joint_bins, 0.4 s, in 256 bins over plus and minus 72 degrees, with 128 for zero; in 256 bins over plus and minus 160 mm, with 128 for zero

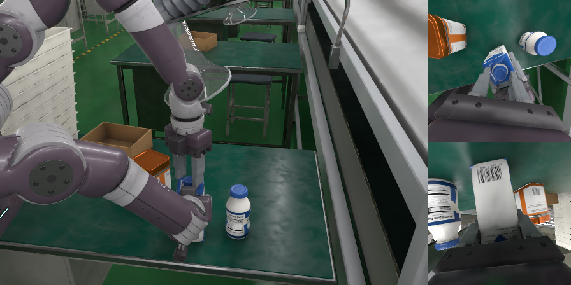R joints -39 76 9 55 -87 -50 46, 424 332 96, -15 87 -47, -99 -17 0, 67. L joints 21 35 3 110 0 32 -139, 424 328 171, -1 0 -100, 88 -47 -1, 41. Torso joints 798. Camera 591 -374 653, -14 87 -48, 99 15 0

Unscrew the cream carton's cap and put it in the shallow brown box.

128 128 128 128 128 128 128 171 128 130 129 128 128 125 128 111 128
